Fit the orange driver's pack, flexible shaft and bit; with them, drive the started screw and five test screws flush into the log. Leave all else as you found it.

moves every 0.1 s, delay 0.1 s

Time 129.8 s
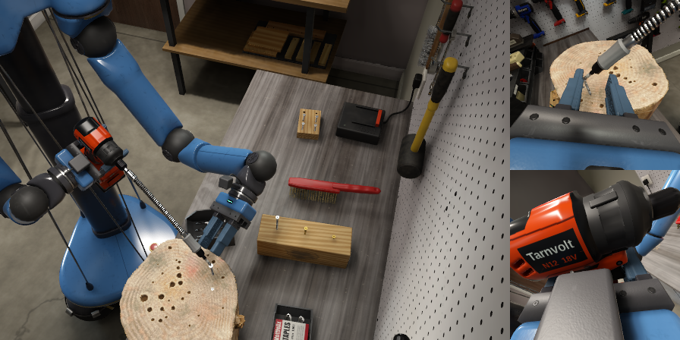C553 R417699423565501576563555445065e335753416 L471731366445527421432540561036e444745456

L495493506484508498500
L495492506484509497500
L495493506484509497500
L494493507484508498500
L494493507483508498500
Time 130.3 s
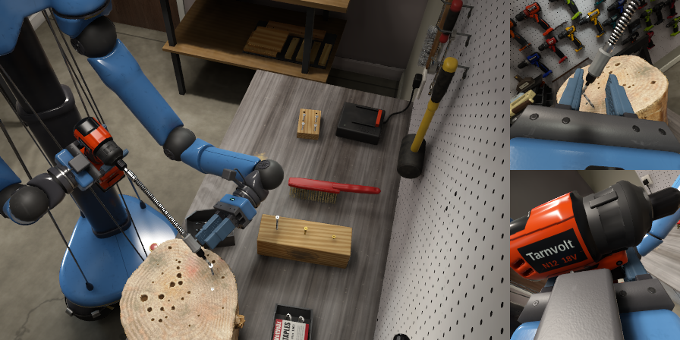C553 R417699423565501576563555445065e335753416 L469728369434506425443561555036e444745458

L494493507483509498500
L494493507484509498500
R499497501 L494493507484508497500
L490494502487506498500
L483494493493504499500
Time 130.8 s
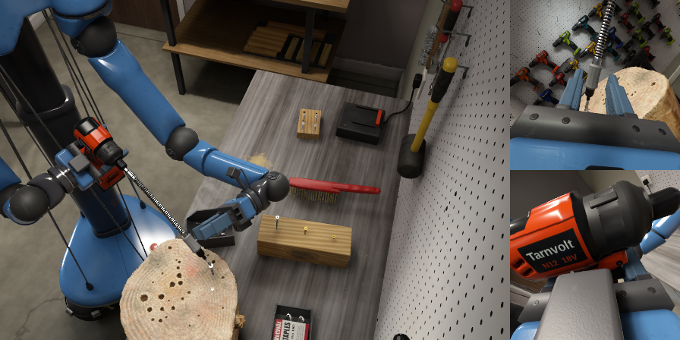C553 R417699423565501576563555445065e335753416 L466724373423487438454579541036e447743456

L481495489
L483496490
L489497493500500500500
hold
L499499501
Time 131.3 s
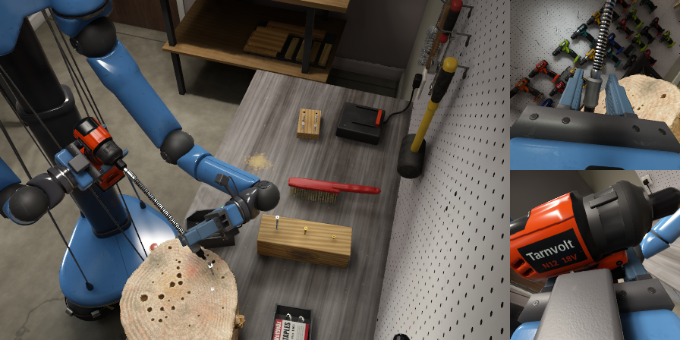C553 R417698423565500576563555445065e335753416 L458723368421485440455580539036e444744453

L499499502500500500464
L499499501
hold
L499499501
hold
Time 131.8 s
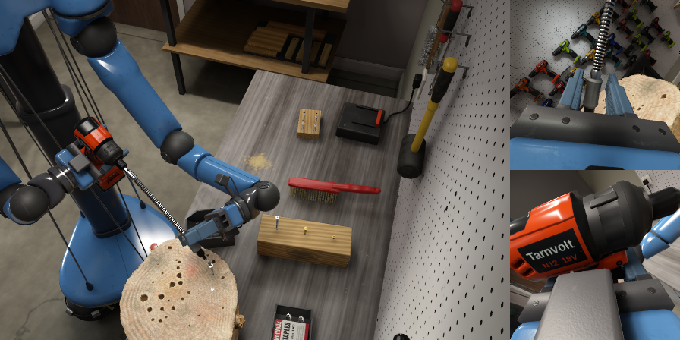C553 R417698423565501576563555445065e335753416 L459723368421485440455580539034e443744453

hold
hold
hold
hold
hold
R503496497498500499500 L500497499503500503500
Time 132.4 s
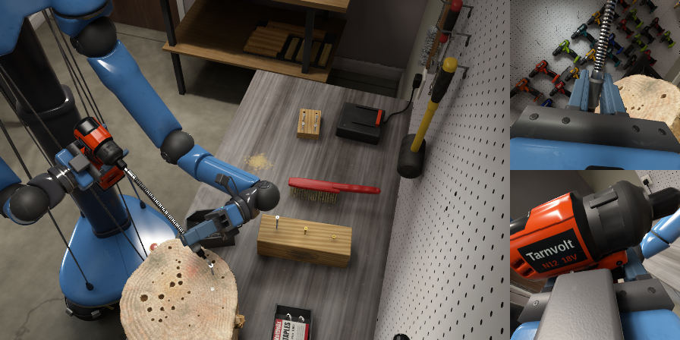C553 R417698423565501576563555445065e335753416 L459723368421485440455580539020e443744453

R508494494 L502495498506500507500
R512493490497501498500 L504493497508500511500
R516494487497501498500 L505492496510500513500
R518494484498500499500 L506492495512501514500
R518494484499500499500 L506492494512501515500
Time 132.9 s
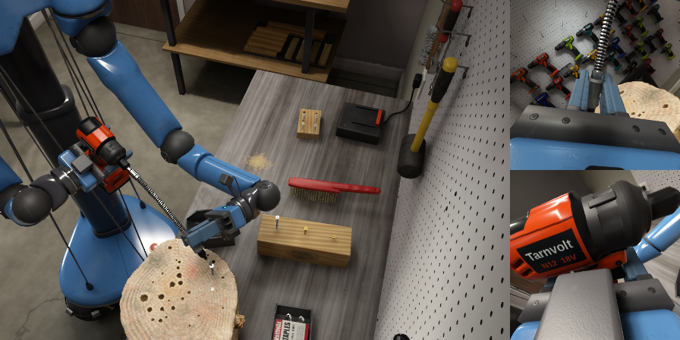C553 R422696419566501575565549443066e338750413 L461720366424481438444568547020e444743453

R518495484499500499500 L506493494512501515500
R518495484499500500500 L506494494512501514500
R518494484499500500500 L506495494512501515500
R517494484499500500500 L506495494512501515500
R517494484499500500500 L507497494513501515500
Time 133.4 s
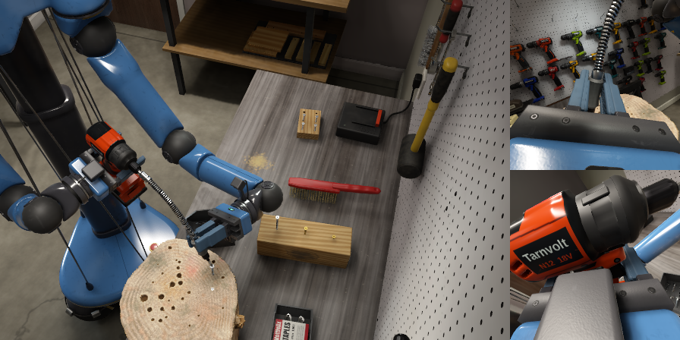C553 R431692412565500576569542441067e345743407 L465716362430476433430541559020e445741451

R518494484499501500500 L508498493513501514500
R518494485499501500500 L508499493512501514500
R517494485499500500500 L508500493512501514500
R514495487499500500500 L505502495509500510500
R510495491499500500500 L502503497506500506500
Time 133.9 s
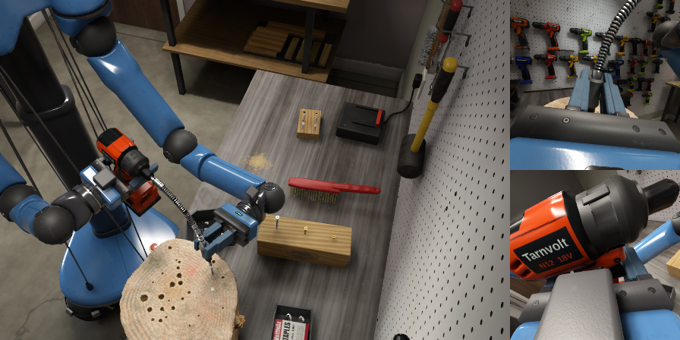C553 R440690404565500576570536439066e351734402 L470714358435474428424508565020e447740450

R505496495 L500504499
hold
hold
R501499500 L499504501
R501501500501500500500
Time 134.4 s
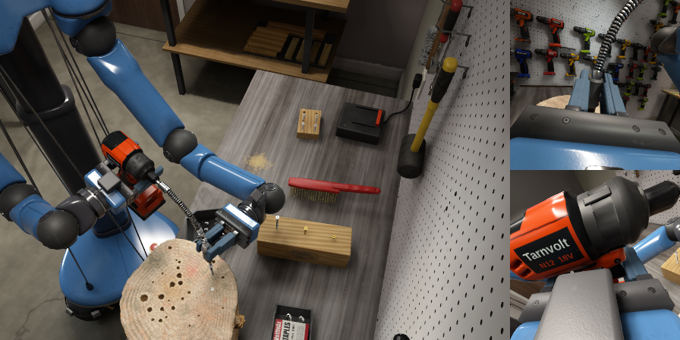C553 R442688401565501576571535439066e353731400 L471714357437474427424501565020e447739450

R502502499 L500505501
L500506500
R502501499501500502500 L500507500
R502501499501500502490 L499508500
R501502498501500502490
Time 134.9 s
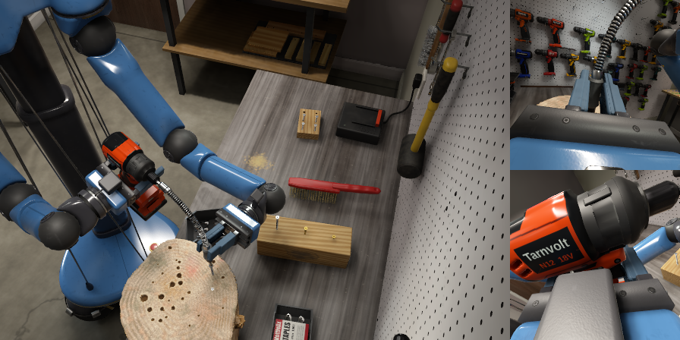C553 R442689401565499576571535439066e353732401 L471714357437473427424501565020e447739450

R501502498501500502490 L500509500
R502503498
hold
R502502498 L500509500
hold
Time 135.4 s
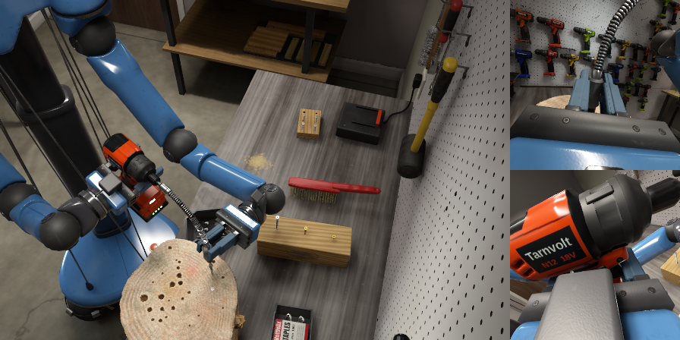C553 R442690401565499576571534439062e352732401 L471715357437473427424501565020e447739450

R501502499 L499507500
R501502499501500502510
R501501499500500502505
R501501499
L500505501
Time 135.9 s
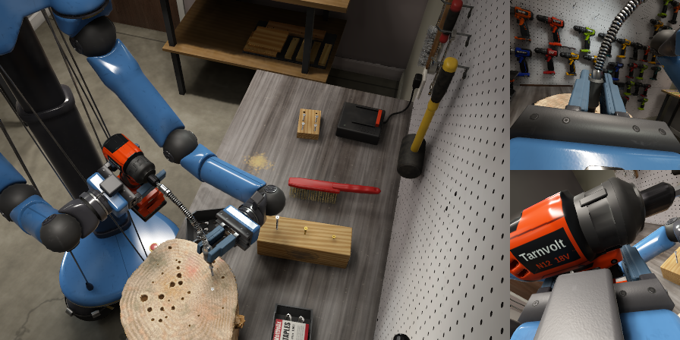C553 R443691401566500576571535439072e352733401 L471716357437474427424501565020e447739450

hold
hold
hold
hold
R501500500501500501490
hold
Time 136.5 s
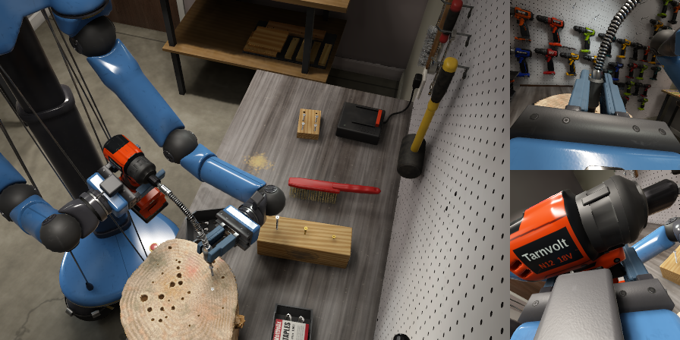C553 R443691401566500576571535439067e352733401 L471716357437473427424501565020e447739450

R501501499 L499506501
R501502499 L499506501
R501502499501500502494 L499507501
R501502500 L500507501
R500502500 L500507501
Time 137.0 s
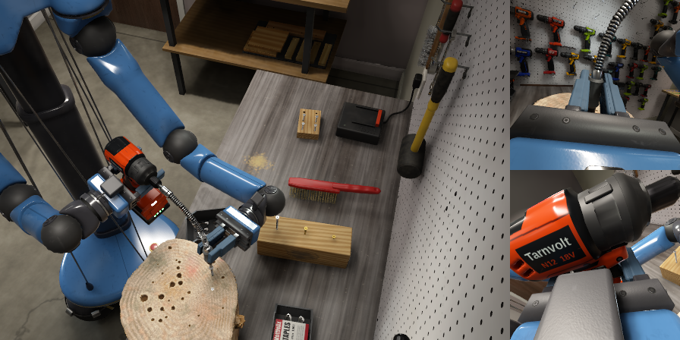C553 R443692401566499575571535439061e352733401 L471717357437473427424501565020e447739450

R500502500 L500506501
R501502499 L499506501
R501502499 L499507501
R501503499 L500507501
L500507501
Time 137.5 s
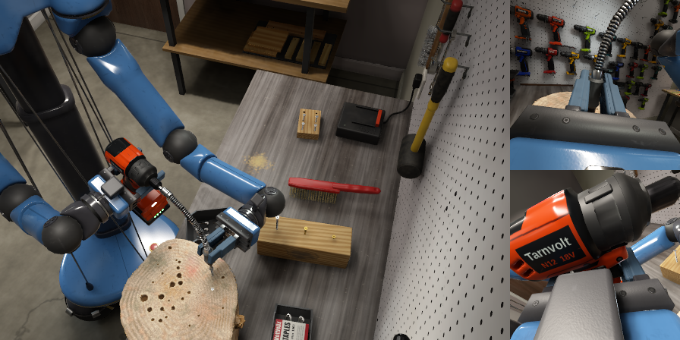C553 R443693401566499575571535439061e351734402 L471718357437473427424501565020e447740450

R501502500 L500507501
R501502500 L499507501
R501502500 L499506501
R500502500 L500506501
R500502499 L500507501
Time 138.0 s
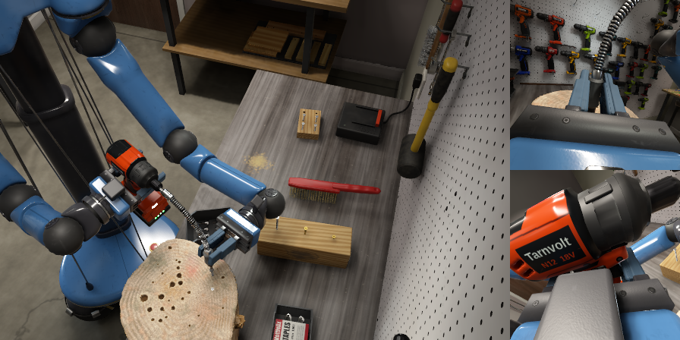C553 R443695401566499575571535439061e351734402 L471720357437473427424501565020e447740450

R501502499 L500507501
L499507501
R501502500 L499507501
hold
R500502500 L499506501
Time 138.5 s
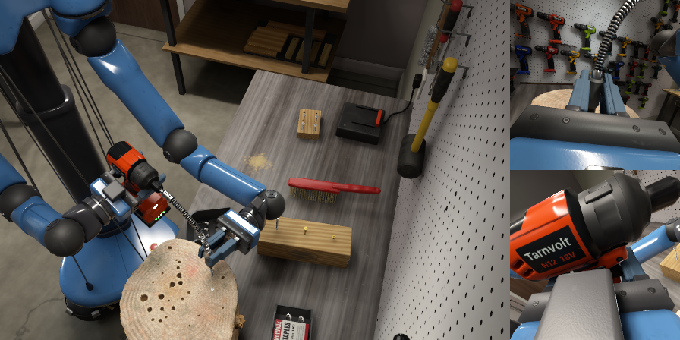C553 R443696401566499575571535439061e351735402 L471721357437473427424501565020e447740450

L500507501
R501502499 L500507501
R501502499 L500507501
R501502499 L500507501
R501501500 L499507502
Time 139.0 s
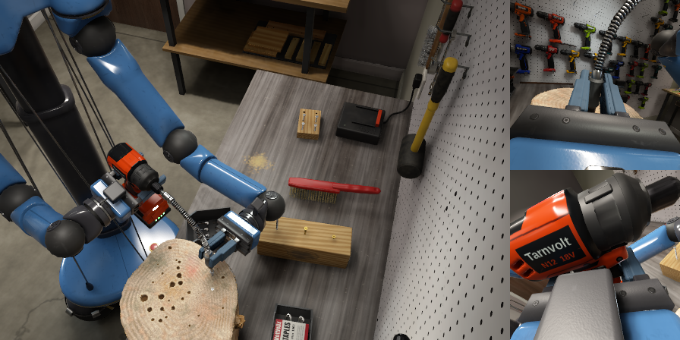C553 R442697401566499575571535439061e350735402 L471723357437473427424500565020e447739450

R501501500 L499507502
R500502500 L500507501
R500502500 L500507501
R501502499 L499507502
R501501499 L500507502
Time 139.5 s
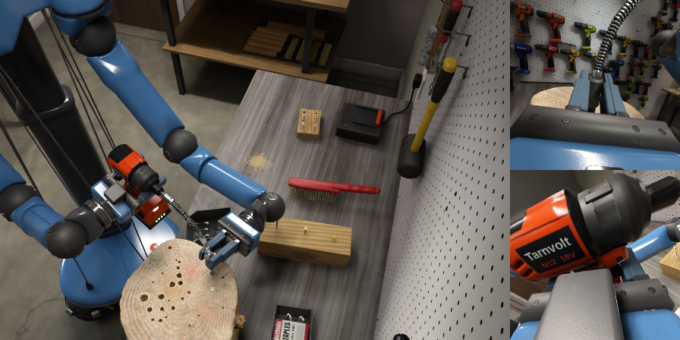C553 R442698401566499575571536439061e350736403 L471724357437473427424501565020e447739450

R501502500 L500507501
R500502500 L500507501
R501502500 L499507502
R501501499 L500507502
R501501500 L500508501
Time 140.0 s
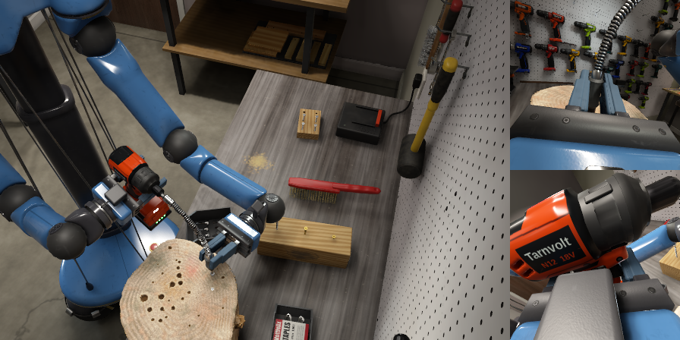C553 R442700401566499575571535439061e350736403 L471725357437473427424501565020e447740450

R500502500
L500508502
R501501499 L500508501
R501501499 L500508501
R501502500 L500508502
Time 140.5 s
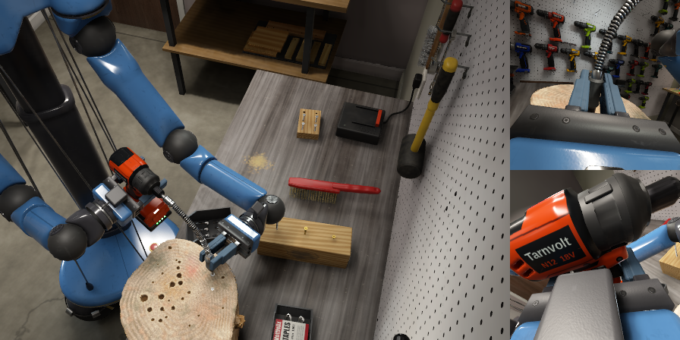C553 R442701401566499575571536439061e349737403 L471726357437473427424501565020e447739450

R501502500 L500508502
R501502499500500501510
R501502499500500501505
hold
R501500500
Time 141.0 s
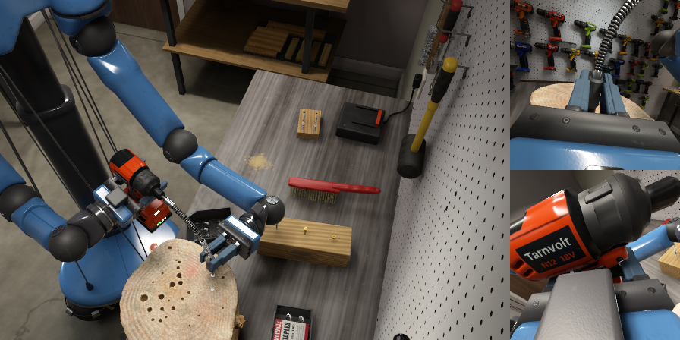C553 R442702401566499575571535439068e349737404 L471727357437473427424501565020e447739450

R501500500
hold
hold
hold
hold
R501499500501499502490
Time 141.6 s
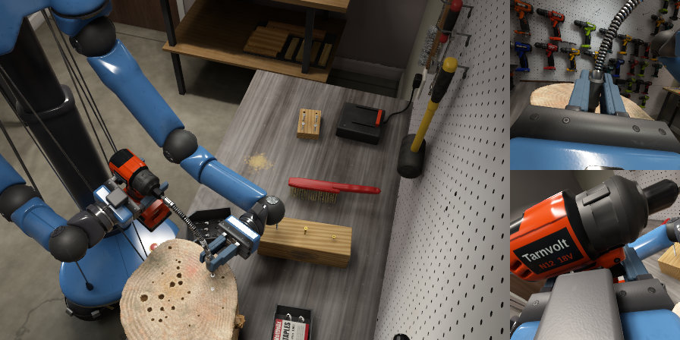C553 R442703401566499575571535438067e349737404 L471727357437473427424501565020e447739450

R501500500501499502490 L500506502
R501500500
hold
hold
R501499500500500502506
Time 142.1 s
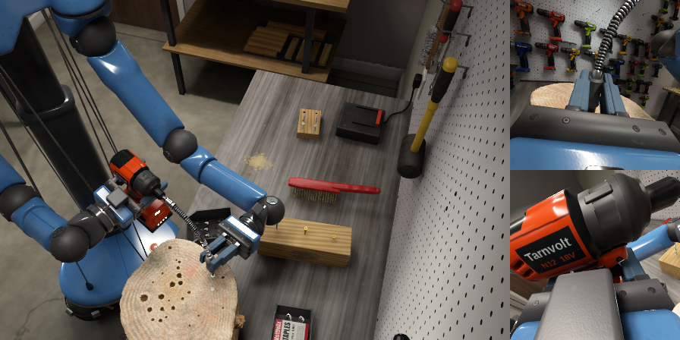C553 R442703401565499576571535439062e349737404 L471728357437473427424501565020e447740450

L500505502
hold
R501500500501500501500 L500506502
hold
hold
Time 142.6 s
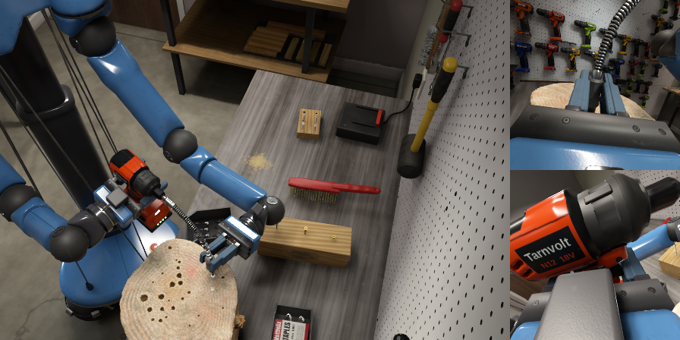C553 R442703401565499576571535439063e349737404 L471728357437473427424501565020e447739450

hold
R501500499500500501510 L500506502
R501500499500500501504
R501500500501500502500
R501499500
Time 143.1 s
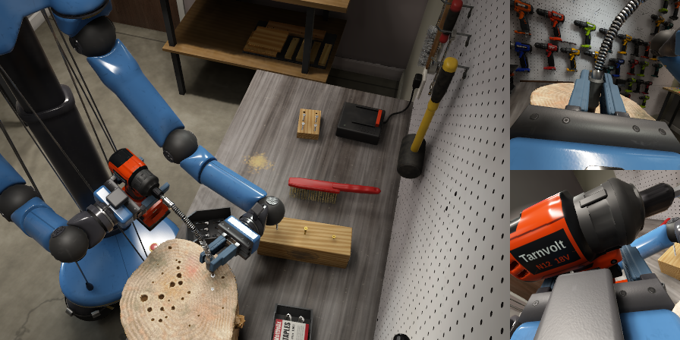C553 R442703401566499576571535439073e349737404 L471728357437473427424501565020e447739450

hold
hold
hold
hold
R501500500500500501490
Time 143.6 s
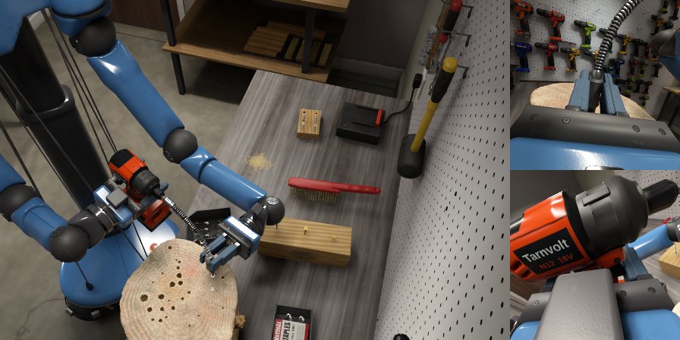C553 R442703401566499576571535439067e349737404 L471728357437473427424501565020e447739450

R501500500500500501492
hold
L500506502
hold
hold
R501499499501500502495
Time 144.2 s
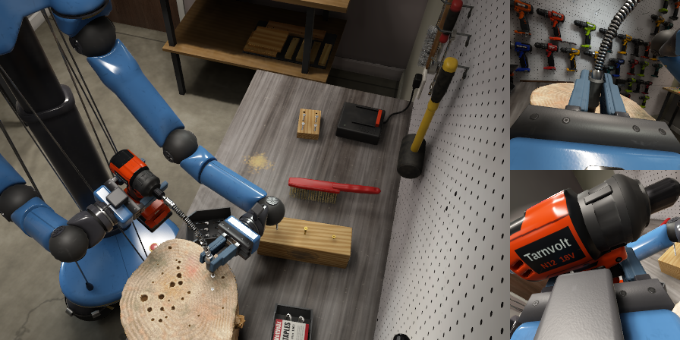C553 R442703401566500575571535439063e349738404 L471728357437473427424501565020e447739450

hold
L500507502
hold
R502500500501500501510
R502500499501500501504
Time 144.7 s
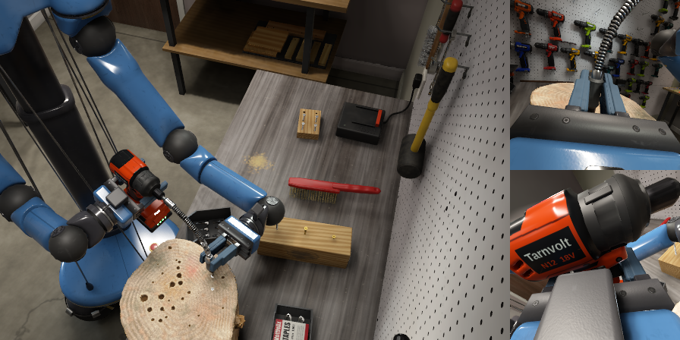C553 R442703401566500575571535439063e349737404 L471728357437473427424501565020e447739450

hold
R501500499
R501500500500500502500
hold
hold
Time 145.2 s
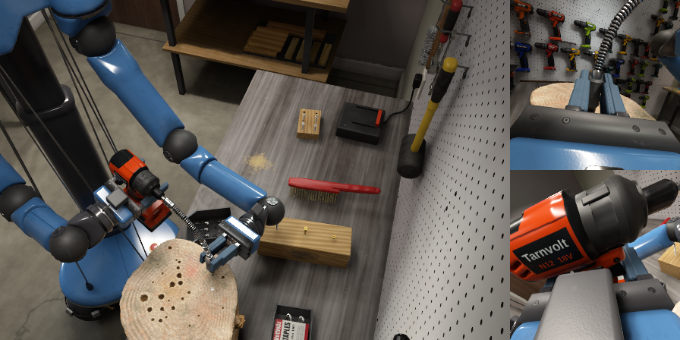C553 R442703401566500575571535439067e349738404 L471728357437473427424501565020e447739450

hold
R501499499501500501490
hold
hold
hold
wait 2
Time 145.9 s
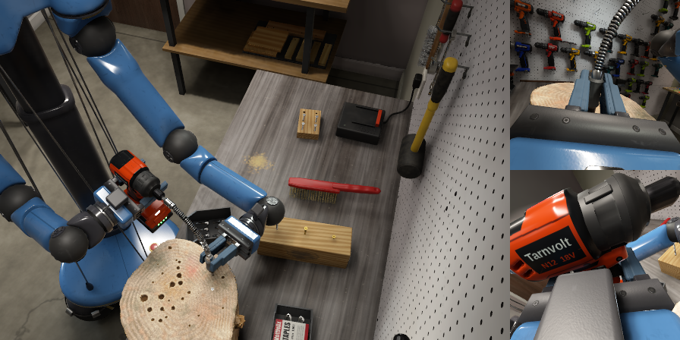C553 R442703401566499575571535439062e349738404 L471728357437473427424501565020e447739450

R501499500500499502494
hold
R502499500500500501510
R502499500501500501505
R501498500
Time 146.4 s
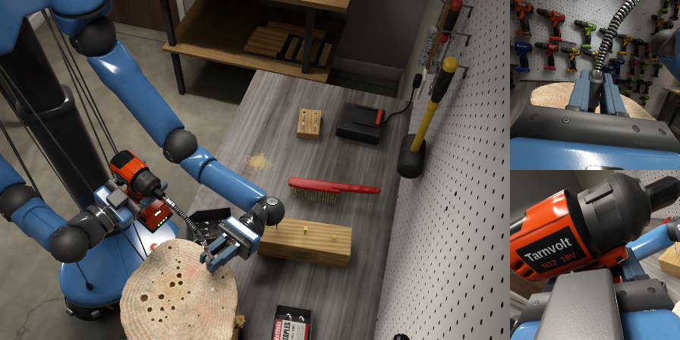C553 R442703401565500576571535439062e349737404 L471728357437473427424501565020e447739450

L500505502
R501499500500500501500
hold
R501499500
hold
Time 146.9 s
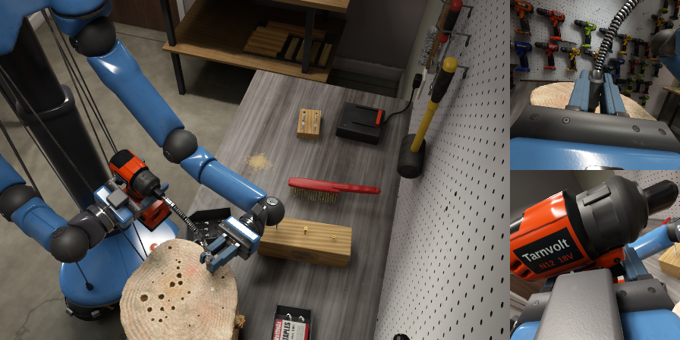C553 R442703401565499576571535439067e349737404 L471728357437473427424501565020e447739450

hold
R501495500500500501497 L500499502
R500491500501500502500 L499492502
R496486503 L495483504498500496500
R490483508501499503500 L489475507493500493500
R481485514502499504500 L482476511490501490500
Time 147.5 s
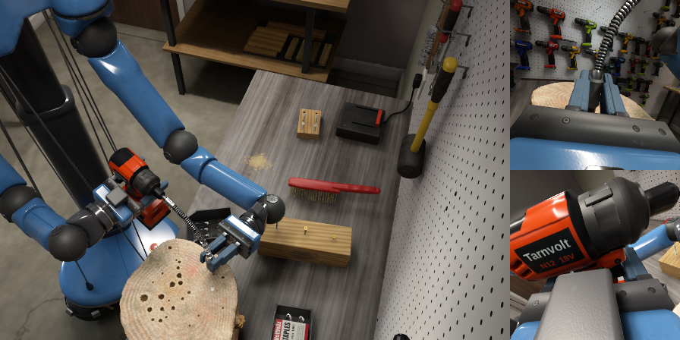C553 R442700401566499575571536439066e349737403 L471726357437475426424502565020e446741451

R473489518504500505500 L477480514488501487500
R471491519504500505500 L476484514487501486500
R472491518504499505500 L478485513487501486500
R473492518505499506500 L480487512487501486500
R473493518505500506500 L480489512487502485500
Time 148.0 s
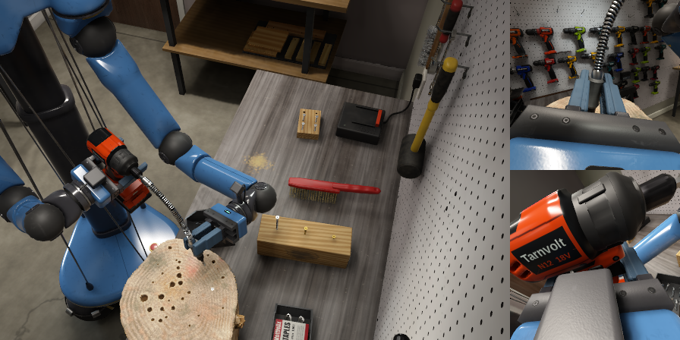C553 R430694410565500576569541440067e344743407 L462718362432476431427531561020e442745454

R473492518504500506500 L479490513487502485500
R473491518504499506500 L479489513487501486500
R472491518504499505500 L479490512487501486500
R473492518504499505500 L480492511487501486517
R477493516503499504500 L483493510489501488500
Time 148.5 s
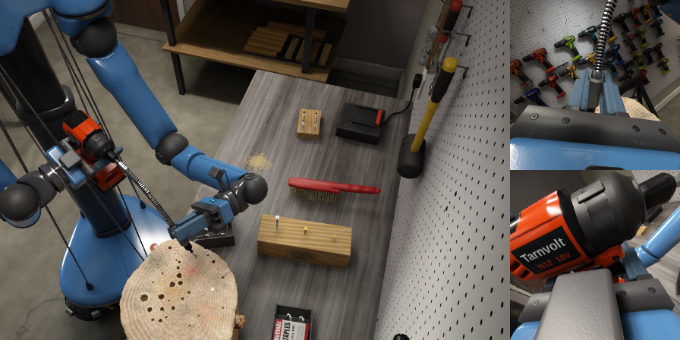C553 R415690419566500576565550443067e338750411 L453714368426480436440561551020e438748455

R483494512502499503500 L487495508492501491500
R490496507 L492497505495501495500
L499499503498501498500
L507501507
L515503513
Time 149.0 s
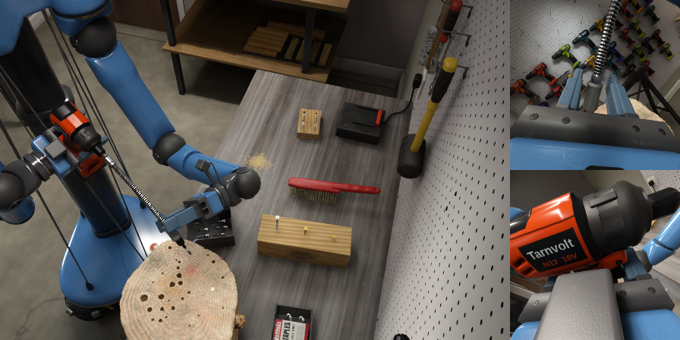C553 R408688425565500576564555446065e334752413 L448713371422483439450575543037e437749456

L522505520501499501500
L525507527502497502500
L526512535505493504500
R499497502 L526516540507489505500
L525518543508487506500
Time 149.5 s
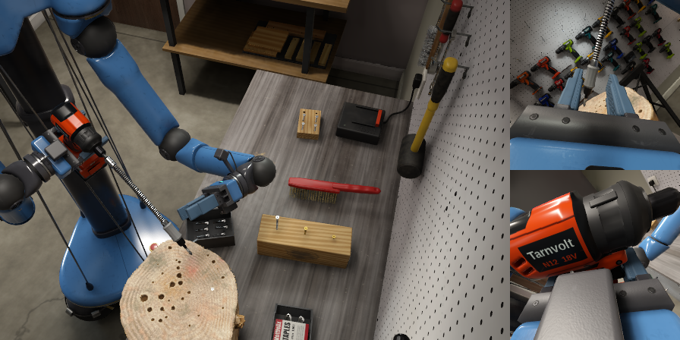C553 R408688424565500576564555446065e335752413 L460717383426483434445571544037e440751463

L525518544509487507500
L525518543509487507500
L524517540509487507500
L514510525505492504500
hold
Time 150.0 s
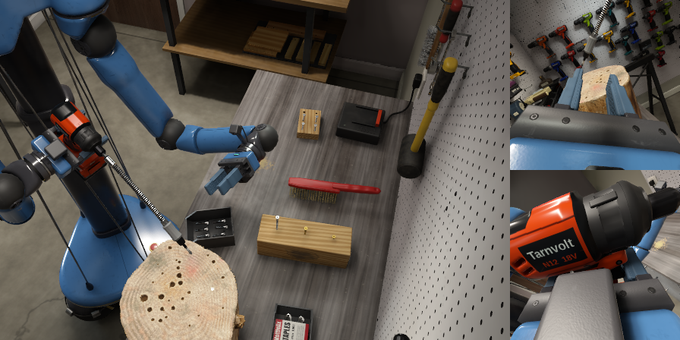C553 R408688425565500576564555446065e335752413 L475727406447488416426556538037e433758479

L499499500
hold
hold
hold
L511507520504494503500
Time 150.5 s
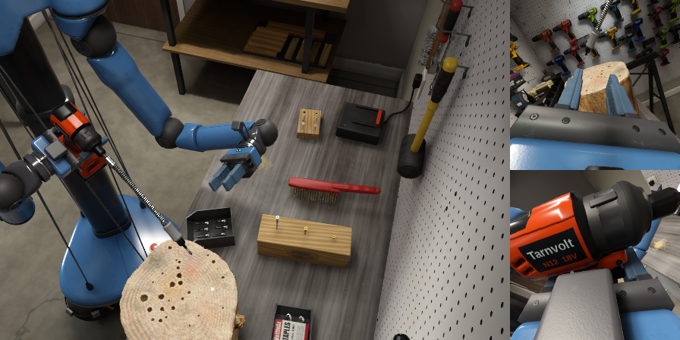C553 R408688424565500576564555446065e335752413 L476728407449488415425555537037e433759480

L522516539508488507500
L525519547509486508500
L525519546509486507500
L525518545509486507500
L524518545510485508500
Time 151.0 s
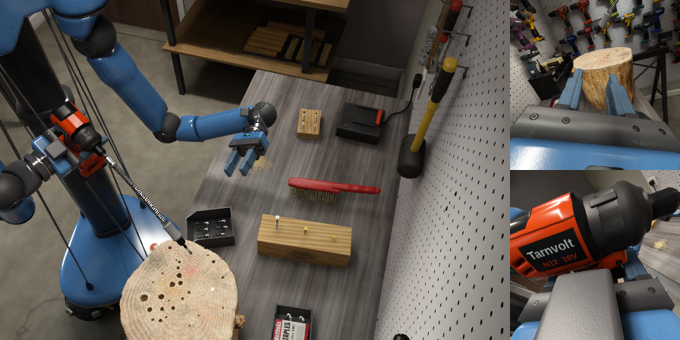C553 R408688425565500576564555446065e335752413 L487736426468496405413542527037e429761488

L524519545510485508500
L524519545509486507500
L523518545509486507500
L523518546509485508500
L523518546509485508500
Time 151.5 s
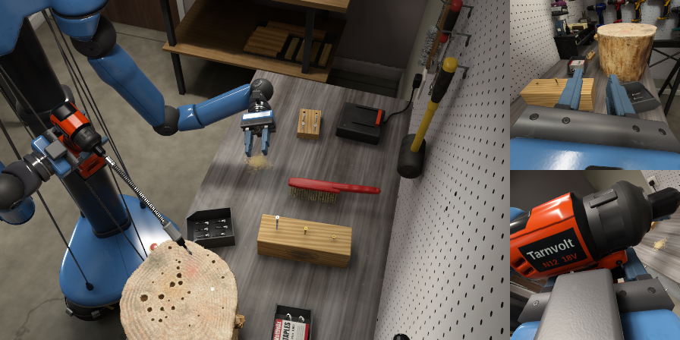C553 R408688424565500576564555446065e335752413 L501746450495511401404525508037e428761497

L522518546509485507500
L522518546509485507500
L522517546509486508500
L522517546509486508500
L521518547510485508500
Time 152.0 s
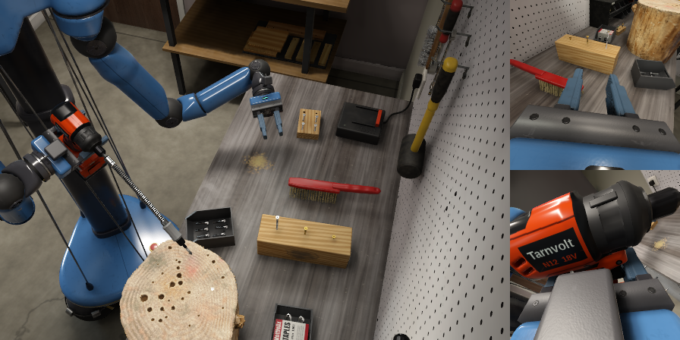C553 R408688424565500576564555446065e335752413 L514757475519528406402511483037e430760504

L520518547509485508500
L520517547509485507500
L520517547509485507500
L519517548509485508500
L519517548510485508500
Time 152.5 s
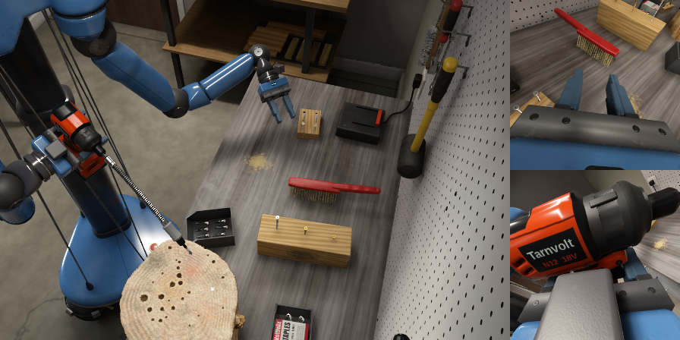C553 R408688425565500576564555446065e335752413 L526767501538547420409502458037e434756511

L519517547510485507483
L518519546509485507500
L516521541508487506500
L513523523505492504500
L508524504
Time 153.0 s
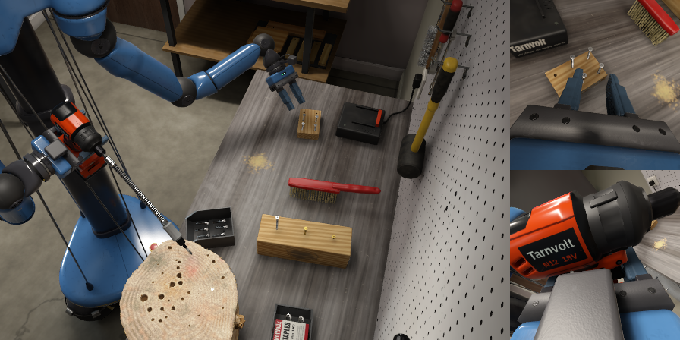C553 R408688425565500576564555446065e335752413 L536777526549565442424500435037e440751519

L504516497501499500500
L500505498
hold
hold
hold
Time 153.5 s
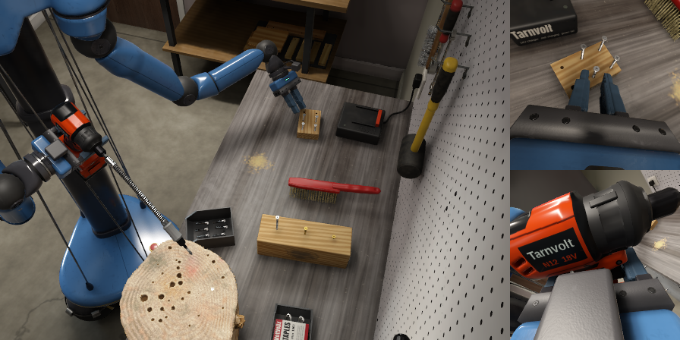C553 R408688424565500576564555446065e335752413 L538784526550567445426500433020e441751518

hold
hold
hold
L501502499
L502504498
L503506498
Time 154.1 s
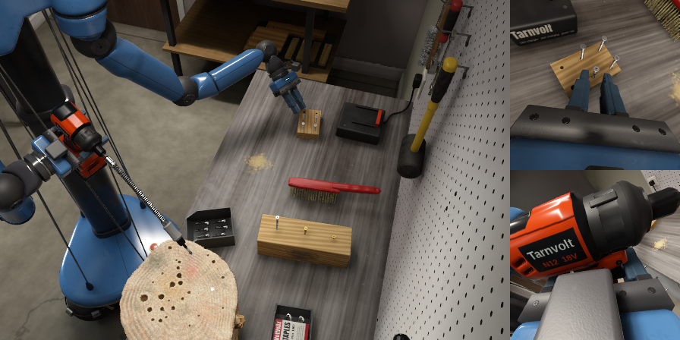C553 R408688424565500576564555446065e335752413 L539785526550567445426500433020e441751518

L503508497
L503509496
L503509496
L503507498
L502505499
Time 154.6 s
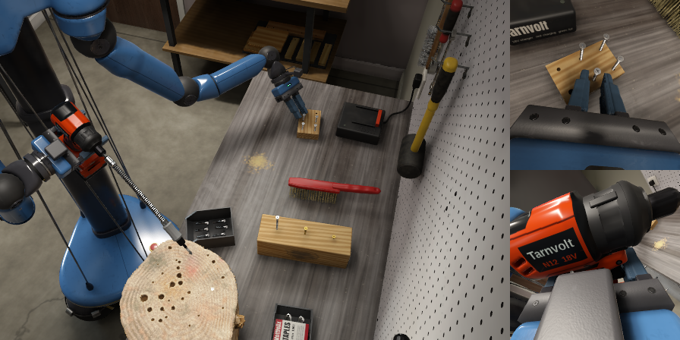C553 R408688425565500576564555446065e335752413 L541789524550567445426500433020e442751517

L501502500501499500500
L500500500
L499499500500500500500
hold
L499499501500500500479
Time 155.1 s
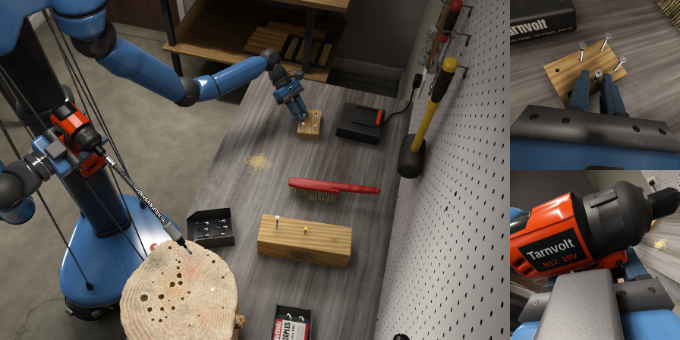C553 R408688424565500576564555446065e335752413 L541791523550567445426500433020e442751517

hold
hold
hold
hold
hold
L500497501
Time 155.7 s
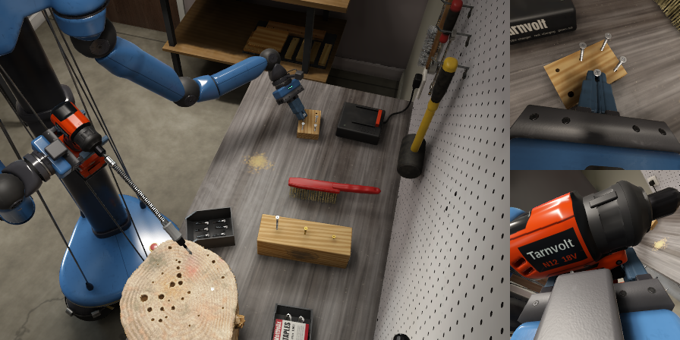C553 R408688425565500576564555446065e335752413 L541791523550567445426500433004e442751517

L500493501
L500488500
L500485500
L499485500
L499487500
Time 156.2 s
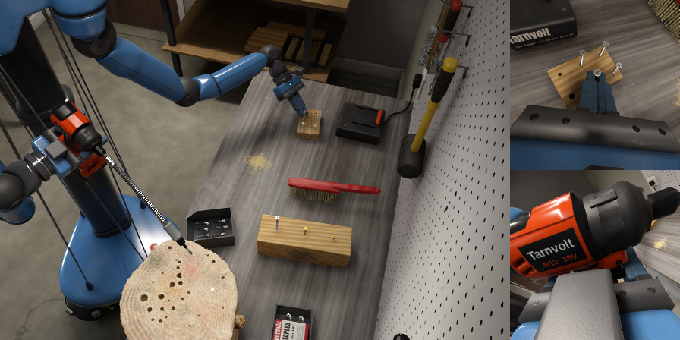C553 R408688425565500576564555446065e335752413 L542786523550567445426500433004e442750517

L500491500
hold
hold
hold
L499487501
L498476499
